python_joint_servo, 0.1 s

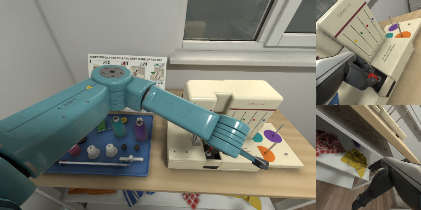R joints -23 37 1 114 20 -43 20, 341 -361 678, 0 0 -100, 100 0 0, 96, tips 15 -12 123, 21 106 124, 4 106 125. L joints 94 5 -98 104 47 -89 101, 465 -55 912, 0 -1 -100, -100 2 0, 10, tips 18 -32 124, 24 -58 125, 6 -57 125. Torso joints 273. Base. Head 22 42. Camera 159 32 1335, 69 28 -67, 38 -93 0
right.servo_j([-0.403, 0.652, 0.019, 1.985, 0.355, -0.745, 0.345])
right.gripper.move(0.096)
right.move_thumb(0.015, -0.012, 0.123)
right.move_index(0.021, 0.106, 0.124)
right.move_middle(0.004, 0.106, 0.125)
left.servo_j([1.644, 0.096, -1.706, 1.812, 0.819, -1.552, 1.756])
left.gripper.move(0.010)
left.move_thumb(0.018, -0.032, 0.124)
left.move_index(0.024, -0.058, 0.125)
left.move_middle(0.006, -0.057, 0.125)
torso.move(0.273)
base.move(0.000, 0.000, 0.000)
head.move(0.386, 0.730)

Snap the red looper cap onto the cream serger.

left.servo_j([1.642, 0.097, -1.707, 1.809, 0.818, -1.548, 1.754])
left.gripper.move(0.000)
left.move_thumb(0.017, -0.051, 0.117)
left.move_index(0.022, -0.048, 0.121)
left.move_middle(0.006, -0.048, 0.121)
